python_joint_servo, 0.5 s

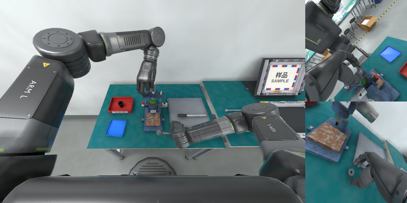R joints 63 36 -118 120 10 -83 119, 326 -134 781, 0 0 -100, 99 -17 0, 44, tips 15 17 124, 24 76 126, 6 76 125, -10 40 66, -21 39 59. L joints 102 4 -106 62 131 -113 -140, 429 39 1079, -1 0 -100, 95 -30 -1, 32, tips 15 -23 124, 24 -70 125, 7 -70 125, -10 -40 66, -21 -39 59. Torso joints 359. Base. Head 0 52. Camera 70 -2 1444, 61 0 -79, 0 -100 0
right.servo_j([1.097, 0.633, -2.067, 2.102, 0.170, -1.448, 2.069])
right.gripper.move(0.044)
right.move_thumb(0.015, 0.017, 0.124)
right.move_index(0.024, 0.076, 0.126)
right.move_middle(0.006, 0.076, 0.125)
right.move_ring(-0.010, 0.040, 0.066)
right.move_little(-0.021, 0.039, 0.059)
left.servo_j([1.788, 0.076, -1.843, 1.077, 2.284, -1.967, -2.435])
left.gripper.move(0.032)
left.move_thumb(0.015, -0.023, 0.124)
left.move_index(0.024, -0.070, 0.125)
left.move_middle(0.007, -0.070, 0.125)
left.move_ring(-0.010, -0.040, 0.066)
left.move_little(-0.021, -0.039, 0.059)
torso.move(0.359)
base.move(0.000, 0.000, 0.000)
head.move(-0.001, 0.908)

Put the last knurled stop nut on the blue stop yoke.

right.servo_j([1.057, 0.611, -2.081, 2.037, 0.132, -1.415, 2.091])
left.servo_j([1.850, 0.461, -1.869, 1.389, 2.493, -1.476, -1.648])
left.move_thumb(0.015, -0.023, 0.125)
left.move_ring(-0.010, -0.040, 0.065)
torso.move(0.358)
